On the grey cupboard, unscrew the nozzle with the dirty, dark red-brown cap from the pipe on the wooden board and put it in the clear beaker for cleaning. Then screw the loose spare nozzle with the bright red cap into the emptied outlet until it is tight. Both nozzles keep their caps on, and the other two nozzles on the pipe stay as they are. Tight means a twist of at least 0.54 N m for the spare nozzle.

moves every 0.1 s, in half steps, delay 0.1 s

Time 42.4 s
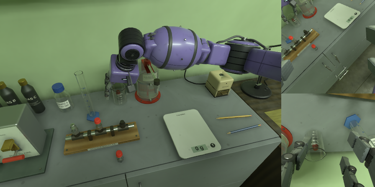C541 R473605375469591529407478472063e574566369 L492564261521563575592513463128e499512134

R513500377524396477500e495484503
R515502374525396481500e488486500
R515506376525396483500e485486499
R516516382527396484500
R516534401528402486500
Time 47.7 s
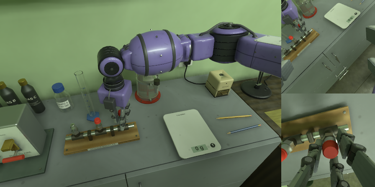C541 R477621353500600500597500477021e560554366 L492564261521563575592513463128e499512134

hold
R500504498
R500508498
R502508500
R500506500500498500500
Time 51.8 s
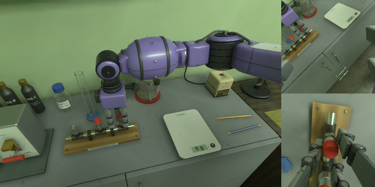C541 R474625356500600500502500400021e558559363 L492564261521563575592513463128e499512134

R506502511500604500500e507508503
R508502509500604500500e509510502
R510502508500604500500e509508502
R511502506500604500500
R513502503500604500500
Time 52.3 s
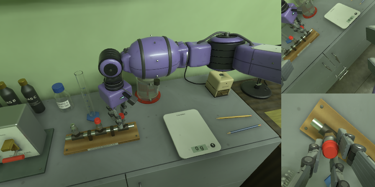C541 R476625359500600500417500444021e560560364 L492564261521563575592513463128e499512134

R513502501500604500500
R512502500500604500500
R511502496500604500500e511510502
R511502494500600500500e509508502
R511502492500596500500e508512500
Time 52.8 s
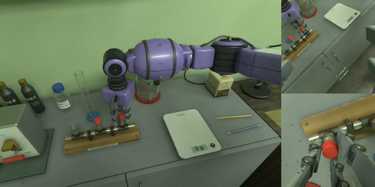C541 R479625359500600500408500540021e563563365 L492564261521563575592513463128e499512134

R507502492498580500500e506512499
R505502493498560500512
R503502495500534500500
hold
hold
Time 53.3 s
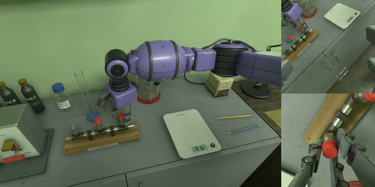C541 R480625358500600500444500583023e564566365 L492564261521563575592513463128e499512134

R500500500500500500500
hold
R500500500500496500500
R498500502500476500500
R495500505500452500500
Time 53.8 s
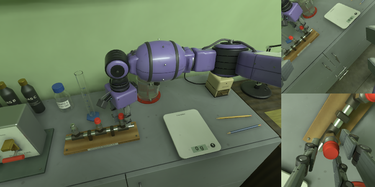C541 R480626358500600500441500581033e564566364 L492564261521563575592513463128e499512134

R493500506500428500500
R491500506500408500500
R489498504500398500500
R488500502500394500500e487482499
R488502500500394500500e487482499
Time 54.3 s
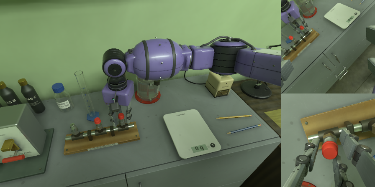C541 R478626359500600500401500514033e562564364 L492564261521563575592513463128e499512134

R487498499500394500500e487486499
R491500496500392500500e487490499
R491498494500392500500e489490498
R492498491502392500500e489490498
R494502489502392500500e491492498
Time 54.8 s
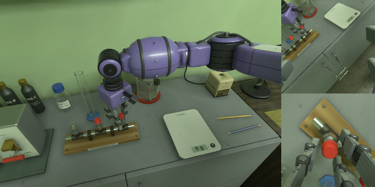C541 R475625358500600500437500422033e559560364 L492564261521563575592513463128e499512134

R496500489500392500500e496492499
R498500488500392500500e498492498
R501500487500394500500e498492500
R503500487500394500500e501492504
R506500491500392500500e503492505
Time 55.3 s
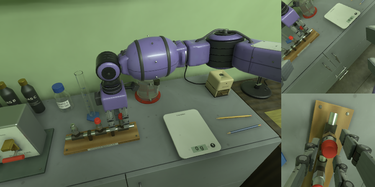C541 R474626355500600500534500406033e558558364 L492564261521563575592513463128e499512134

R509500492500392500500e505492505
R509498492500392500500e507492505
R511502494500394498500e507494505
R512500498500394498500e508492507
R513500501500392500500e510492508
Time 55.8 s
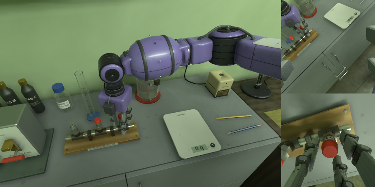C541 R477626353500600500598500481033e559556365 L492564261521563575592513463128e499512134

R513500501500392500500e512492508
R511500504500394500500e509492506
R509500506500398498500e509492504
R508500507500404498500e507494505
R506500507500422500500e505494505
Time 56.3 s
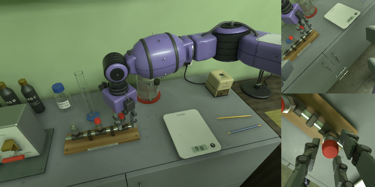C541 R480626354500600500569500573033e562553367 L492564261521563575592513463128e499512134

R503500505500446500467
R501498504500472500500
hold
hold
R500500500500500500500
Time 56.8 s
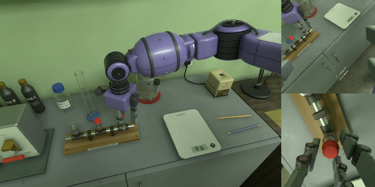C541 R480626355500600500540500592028e563552368 L492564261521563575592513463128e499513134

hold
hold
hold
R499500496500524500500
R497500495500552500500
R494500493498578500500
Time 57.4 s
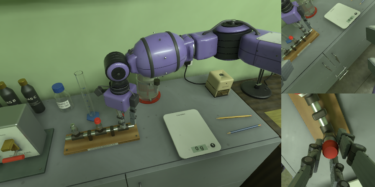C541 R480626354500600500546500589021e563553367 L492564261521563575592513463128e499513134

R492500491500596500500
R491500494500606500500e491504494
R489500494500610502500e491502494
R487500499500612502500e491506494
R488500500500612502500e491510494
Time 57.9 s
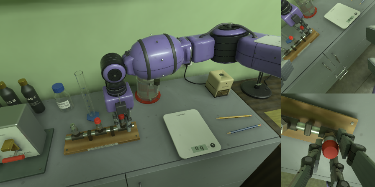C541 R478626353500600500598500518021e560554366 L492564261521563575592513463128e499512134

R489500504500612500500e492510493
R489500506498612502500e493508495
R491500508500612502500
R494500509500612500500
R496500511500612500500
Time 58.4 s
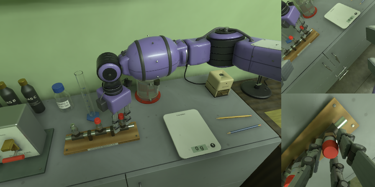C541 R475626354500600500563500422021e558557364 L492564261521563575592513463128e499512134

R499500513502612500500
R502500512502610500500e502504500
R504500511500610500500e507502503
R506500511500612500500e509506502
R510500508502612500500e509508502
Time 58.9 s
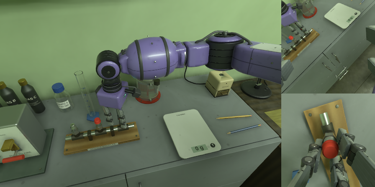C541 R474626357500600500463500407021e558559363 L492564261521563575592513463128e499512134

R511500506500610500500e511508504
R511500504500606500500
R511500502500592500500
R510500500500574500500
R508500498500554500500
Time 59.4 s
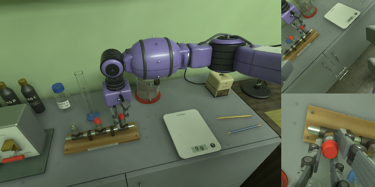C541 R477626359500600500402500482021e561562364 L492564261521563575592513463128e499512134

R505500497500538500500
R504500499500530500500
R502500500500530500500
R502500500500530500500
R504500499500530500500
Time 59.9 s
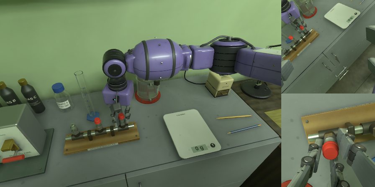C541 R478626359500600500402500520021e562564364 L492564261521563575592513463128e499512134

R504500499500532500500e502498502
R504500499500532500500
R504500499500532500500
R504500499500532500500
R502500500500532500500
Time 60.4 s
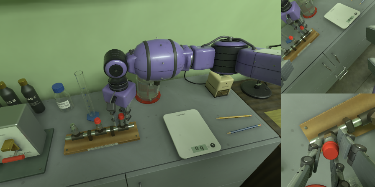C541 R479626359500600500411500545023e563564365 L492564261521563575592513463128e499512134

R502500500500528500500
R502500500500518500500
R502500500500510500500
hold
hold
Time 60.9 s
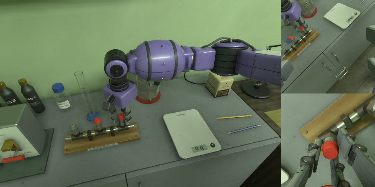C541 R479626359500600500420500560023e564565365 L492564261521563575592513463128e499512134

R500500500500506500520
hold
hold
hold
hold
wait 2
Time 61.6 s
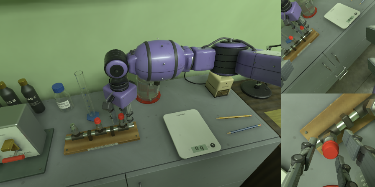C541 R479626359500600500421500561043e564565365 L492564261521563575592513463128e499512134

hold
R500486500
R500462500
R500436500
R502424500501498504500
R505416497509488512500e523458522
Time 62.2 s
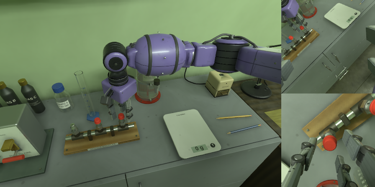C541 R479618359499600500421499562043e564562365 L492564261521563575592513463128e499512134

R513410493517472523500
R520414490525456530500
R522422487530446528500
R520440488529450523500
R514458491521462514500
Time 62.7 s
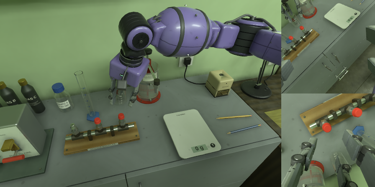C541 R483595356475596515409472532043e577551373 L493564261521563575592513463128e499512134

R507476494514476507500
R502490498
hold
hold
hold
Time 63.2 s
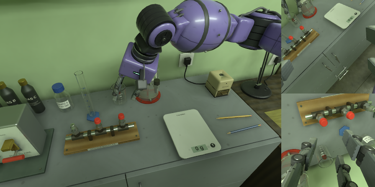C541 R485588355465591520408463510043e583548375 L492564261521563575592513463128e499512134

hold
hold
hold
hold
hold
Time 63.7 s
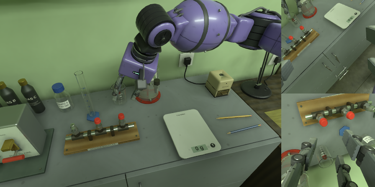C541 R485588355465592520408463510043e583548375 L492564261521563575592513463128e499512134

hold
hold
hold
hold
hold
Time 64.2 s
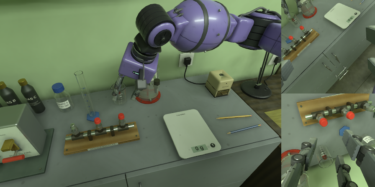C541 R485588355465592520408463510043e583548375 L492564261521563575592513463128e499512134

done
